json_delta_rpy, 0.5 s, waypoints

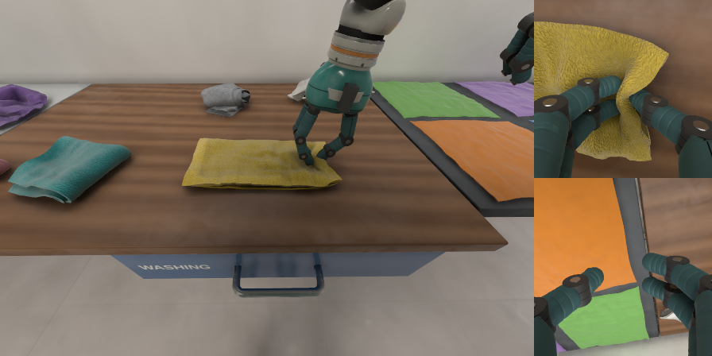R 463 -358 961, 20 0 -98, 16 99 4, 33, tips 0 -26 146, 12 24 147, -12 24 147. L 464 -87 821, 0 12 -99, 0 -99 -12, 7, tips 0 14 147, 12 -9 147, -12 -9 148. Base. Head 0 45. Camera 189 0 1034, 71 0 -71, 0 -100 0

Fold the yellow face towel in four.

{"right": {"position": {"x": 0.3, "y": 0.0, "z": 0.0}, "thumb": {"thumb_x": 0.0, "thumb_y": 0.3, "thumb_z": -0.1}, "index": {"index_x": 0.0, "index_y": -0.3, "index_z": -0.1}, "middle": {"middle_x": 0.0, "middle_y": 0.1, "middle_z": -0.1}}, "left": {"position": {"x": 0.0, "y": 2.1, "z": -2.3}, "rotation": {"roll": -0.1, "pitch": 0.0, "yaw": 0.0}, "grip": 0.00, "thumb": {"thumb_x": 0.0, "thumb_y": -13.1, "thumb_z": -6.2}, "index": {"index_x": 0.0, "index_y": 12.1, "index_z": -4.5}, "middle": {"middle_x": 0.0, "middle_y": 12.0, "middle_z": -4.8}}}
